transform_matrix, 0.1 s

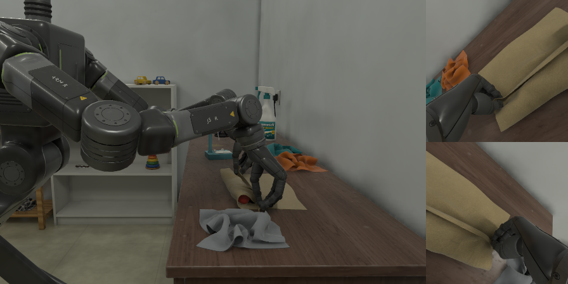R 580 -184 819, -25 1 -97, 97 -1 -25, 0, tips 17 47 121, 22 61 125, 4 50 123, -13 52 121, -28 54 109. L 559 79 820, -26 1 -97, -97 0 26, 0, tips 15 -42 125, 22 -55 127, 3 -48 126, -13 -47 122, -27 -49 110. Base. Camera 429 -964 1108, 5 98 -18, 100 -4 1
right matrix: 0.013 0.967 -0.254 0.580 1.000 -0.011 0.009 -0.184 0.006 -0.254 -0.967 0.819; gripper: 0.000; thumb: 0.017 0.047 0.121; index: 0.022 0.061 0.125; middle: 0.004 0.050 0.123; ring: -0.013 0.052 0.121; little: -0.028 0.054 0.109
left matrix: -0.004 -0.966 -0.259 0.559 -1.000 0.003 0.007 0.079 -0.006 0.259 -0.966 0.820; gripper: 0.000; thumb: 0.015 -0.042 0.125; index: 0.022 -0.055 0.127; middle: 0.003 -0.048 0.126; ring: -0.013 -0.047 0.122; little: -0.027 -0.049 0.110
base: 0.000 0.000 0.000

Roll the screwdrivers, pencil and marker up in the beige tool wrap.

right matrix: 0.013 0.967 -0.253 0.580 1.000 -0.011 0.008 -0.184 0.005 -0.253 -0.967 0.819; thumb: 0.017 0.058 0.116; index: 0.021 0.050 0.121
left matrix: -0.004 -0.966 -0.257 0.559 -1.000 0.002 0.007 0.079 -0.006 0.257 -0.966 0.820; thumb: 0.017 -0.064 0.116; index: 0.020 -0.040 0.120; middle: 0.004 -0.041 0.122; ring: -0.013 -0.048 0.122
